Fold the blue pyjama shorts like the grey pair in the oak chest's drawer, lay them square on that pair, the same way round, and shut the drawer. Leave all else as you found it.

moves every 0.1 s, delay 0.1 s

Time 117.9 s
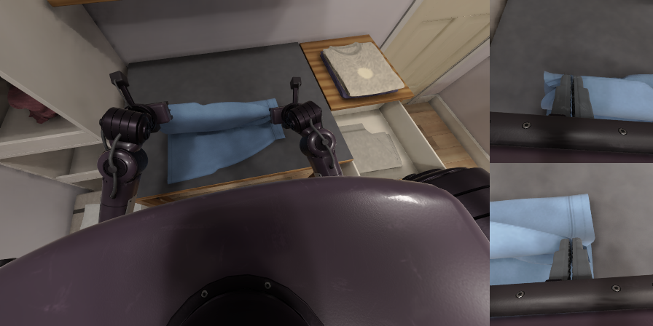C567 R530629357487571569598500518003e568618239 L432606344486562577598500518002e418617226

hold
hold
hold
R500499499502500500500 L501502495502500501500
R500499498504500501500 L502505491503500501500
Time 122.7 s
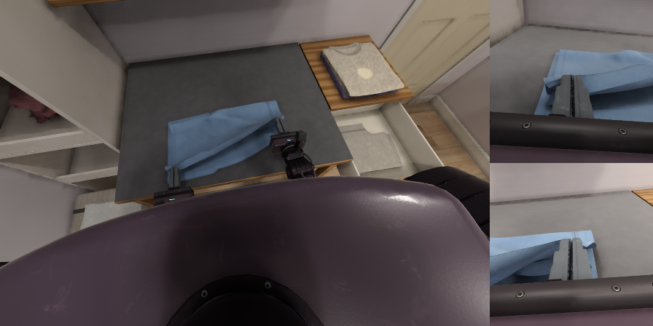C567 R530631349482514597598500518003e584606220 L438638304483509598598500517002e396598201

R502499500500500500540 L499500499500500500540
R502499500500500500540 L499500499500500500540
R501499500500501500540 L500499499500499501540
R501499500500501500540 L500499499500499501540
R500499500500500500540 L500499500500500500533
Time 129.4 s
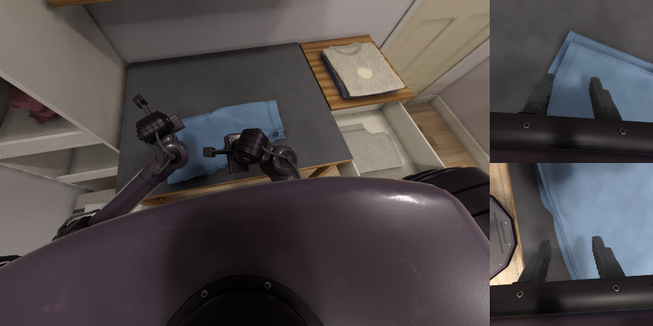C567 R483635312465589528484465592050e552619232 L431632340475581553586493551044e405609247

R492501496499493495500 L501501507495498498500e506500510
R490501495499491493500 L500501509493497497500e507501511
R494500497499495496500e493502509 L500500505e508505500
R499499498e499501504 Le508507490
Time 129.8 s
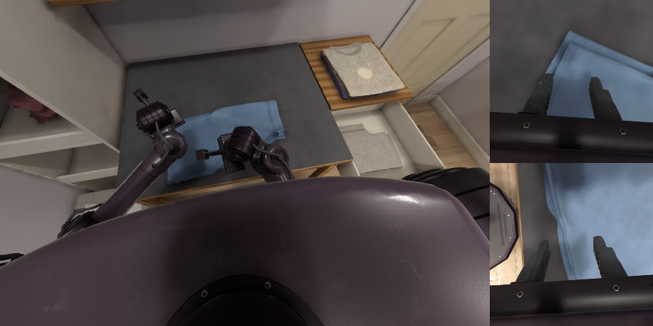C567 R480636310469592523473468591053e549619235 L431632343476586546584494554044e408609249

R501498498500500500500e499500501 L501498498e507507487
R501499498e498500501 Le507507488
Le507506489
Le507505490
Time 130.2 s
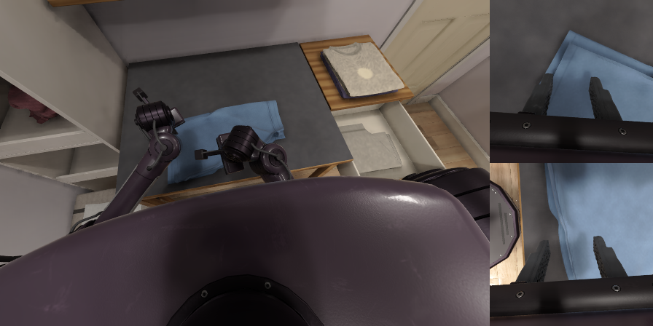C567 R480635311469592523473468591053e549619236 L431632343476586546584494554044e410612244

R498500499500498499500 L501500501499499499500e509505495
R493500496499494495500 L501501506496498498500e514505506
R491500495498492493500 L501501508494498497500
R494500498499495496500e495502511 L501500505496499498500
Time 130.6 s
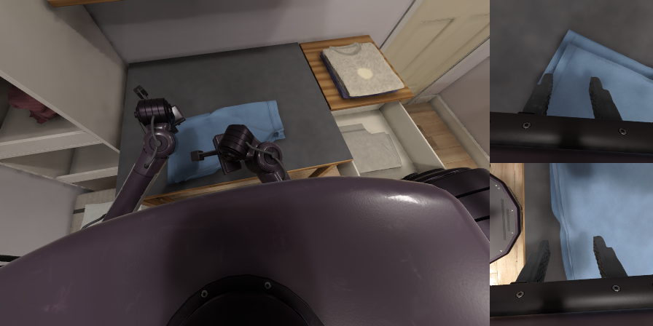C567 R477636310473594519465472589053e545620238 L431633345478589541582495556044e415614246

Re508502509
R502499498500500500500e512502508
Re510501509
R497500498500497497500 L501500503498499499500
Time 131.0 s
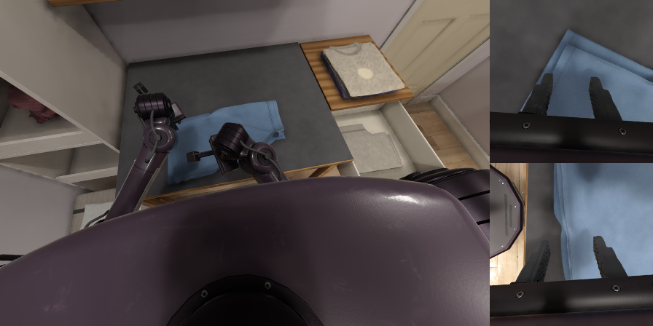C567 R477636309474595519463473589053e550620242 L431633345478589540582495557044e415614246

R491500497499492494500 L500502508494497497500
R488500495498490492500 L500502510493496496500
R488500495497491492500 L501502510493497497500
R493500496498494495500e490499512 L501500506495498498500
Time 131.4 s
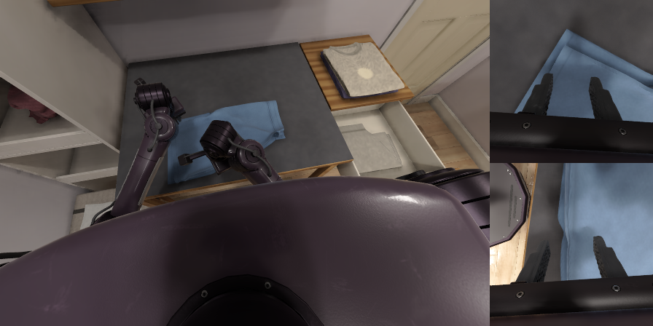C567 R472636307483598513450480584053e543620247 L432634349481593530579497561044e420613254

R498499497500497498500e502500510
Re506501508
R499499498500498499503e502501510 L502500500499500500500
R495500497499495496500e494499512 L501501505496498498500
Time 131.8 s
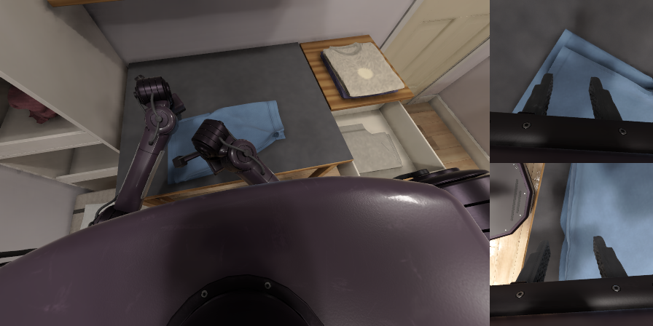C567 R471636307485598512446482582053e545621252 L432634350481594527579498561044e421613256

R492501497498493494500e487498512 L501501508495497497500
R491500497498493494500 L501502507494498497500
R493499496499494495500 L501501505495498498500
L502499502498499499500
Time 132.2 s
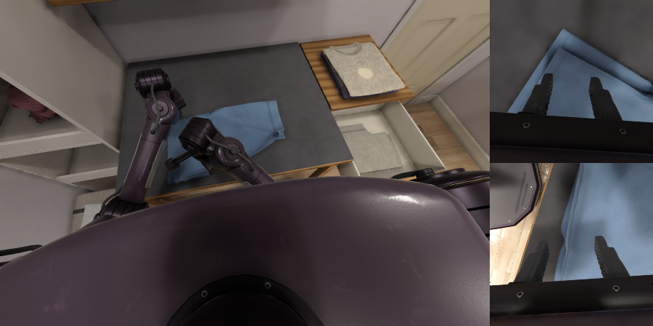C567 R467636305493599508437489576056e540620256 L432635353484597518576500564044e425611261

hold
L501499498
hold
hold
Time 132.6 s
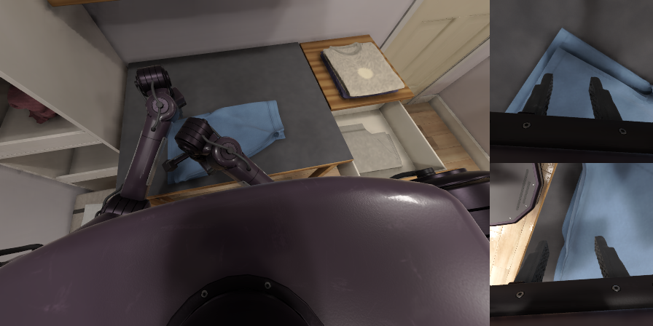C567 R467636305493599508436489576056e540620256 L432635353485597518576500564044e425611262

hold
B500501497
B500505487
B501511473
B502516459
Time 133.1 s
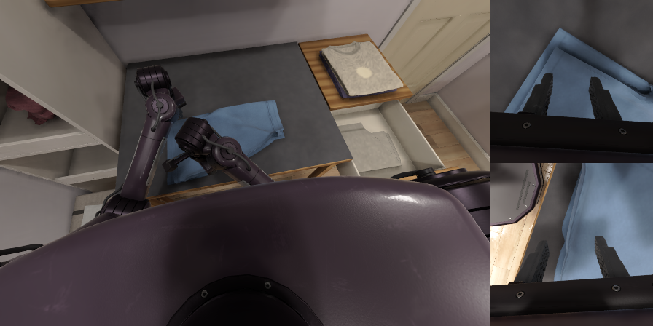C567 R467636305493599508436489576056e539620255 L432635353484597518576500564044e424611263

B503521447
B503524437
B504526431
B504527430
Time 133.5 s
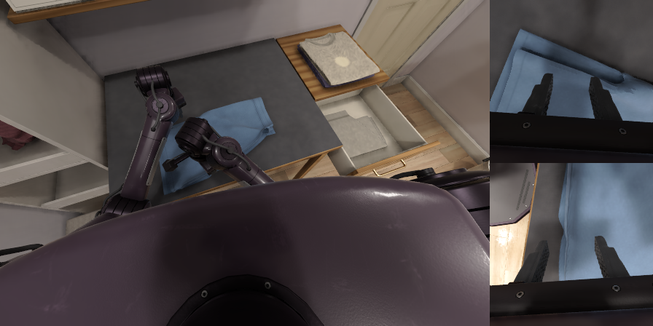C567 R467636306493599508436489576056e539620255 L432635353485597518576500564044e424611264

B504527431
B504525436
B503521444
B502517455
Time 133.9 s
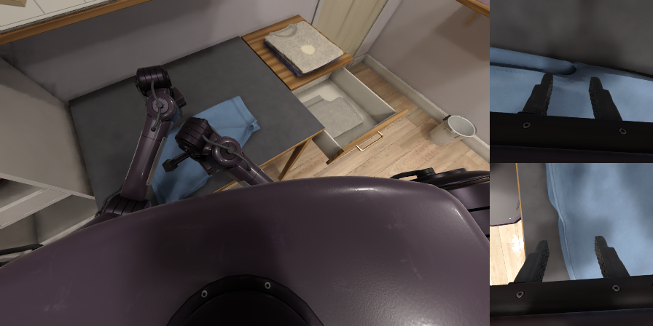C567 R467636306493599508436489576056e540620255 L432635353485597518576500564044e425611263

B501512468
B501507483
L501499499
hold
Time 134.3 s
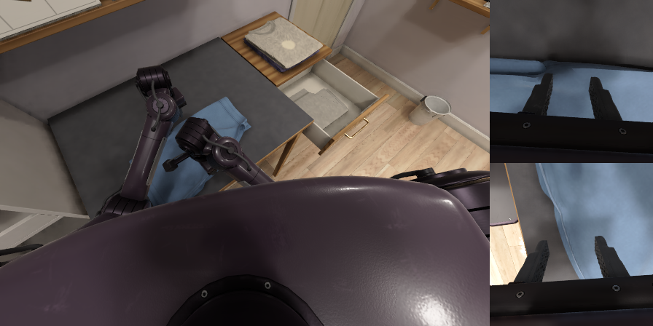C567 R467636305493599508436489576056e540620256 L432635353485597518576500564044e425611262

hold
hold
hold
R501503499500500500494 L501503499499500499500
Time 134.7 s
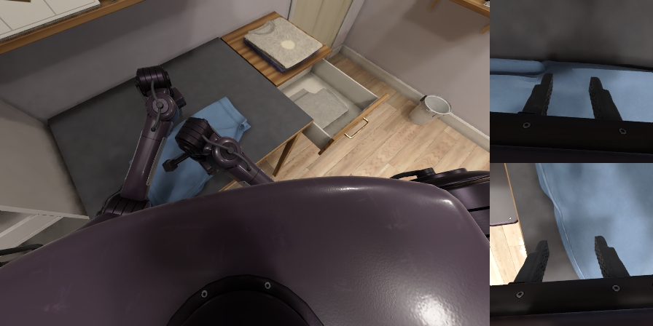C567 R467636305493599508436489576056e540620256 L432635353485597518576500564044e425611262

R501506499 L501507499
R501509500 L501509500498500499500
R500510500 L501509500498500498500
R501510500 L501510500498500498500
